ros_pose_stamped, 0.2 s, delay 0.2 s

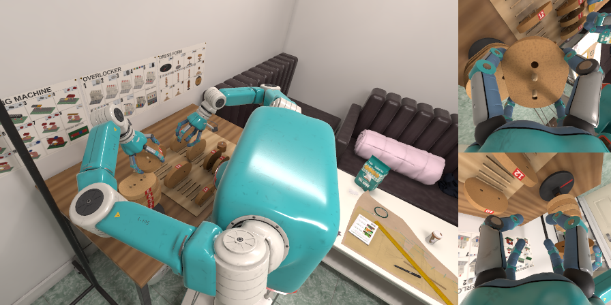R 388 -264 275, 41 45 -79, 13 83 54, 52, tips 0 -32 123, 32 0 123, 0 33 123, -33 0 123. L 438 -81 307, -31 -37 -88, -3 -92 40, 104, tips 0 59 123, 59 0 124, 0 -58 124, -57 0 123. Base. Camera 58 477 917, 13 -75 -65, -95 -28 13
right_pose: {position: {x: 0.3880, y: -0.2643, z: 0.2752}, orientation: {x: 0.122, y: 0.939, z: 0.264, w: 0.184}}
right_gripper: {position: 0.0517}
right_thumb: {thumb_x: 0.0000, thumb_y: -0.0324, thumb_z: 0.1231}
right_index: {index_x: 0.0321, index_y: 0.0000, index_z: 0.1230}
right_middle: {middle_x: 0.0000, middle_y: 0.0327, middle_z: 0.1231}
right_ring: {ring_x: -0.0328, ring_y: 0.0000, ring_z: 0.1233}
left_pose: {position: {x: 0.4383, y: -0.0813, z: 0.3066}, orientation: {x: 0.967, y: -0.046, z: -0.150, w: 0.198}}
left_gripper: {position: 0.1036}
left_thumb: {thumb_x: 0.0000, thumb_y: 0.0594, thumb_z: 0.1232}
left_index: {index_x: 0.0586, index_y: 0.0000, index_z: 0.1238}
left_middle: {middle_x: 0.0000, middle_y: -0.0576, middle_z: 0.1237}
left_ring: {ring_x: -0.0572, ring_y: 0.0000, ring_z: 0.1233}
base: {forward: 0.0000, left: 0.0000, turn_left: 0.000}

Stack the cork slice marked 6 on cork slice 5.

right_pose: {position: {x: 0.3489, y: -0.3094, z: 0.2363}, orientation: {x: 0.245, y: 0.941, z: 0.193, w: 0.133}}
right_gripper: {position: 0.0515}
right_thumb: {thumb_x: 0.0000, thumb_y: -0.0322, thumb_z: 0.1226}
right_index: {index_x: 0.0329, index_y: 0.0000, index_z: 0.1230}
right_middle: {middle_x: 0.0000, middle_y: 0.0325, middle_z: 0.1230}
right_ring: {ring_x: -0.0325, ring_y: 0.0000, ring_z: 0.1232}
left_pose: {position: {x: 0.4437, y: -0.0653, z: 0.3046}, orientation: {x: 0.966, y: -0.180, z: -0.112, w: 0.149}}
left_gripper: {position: 0.0886}
left_thumb: {thumb_x: 0.0000, thumb_y: 0.0150, thumb_z: 0.1152}
left_index: {index_x: -0.0004, index_y: 0.0020, index_z: 0.1078}
left_middle: {middle_x: -0.0030, middle_y: 0.0014, middle_z: 0.1067}
left_ring: {ring_x: 0.0028, ring_y: 0.0020, ring_z: 0.1033}
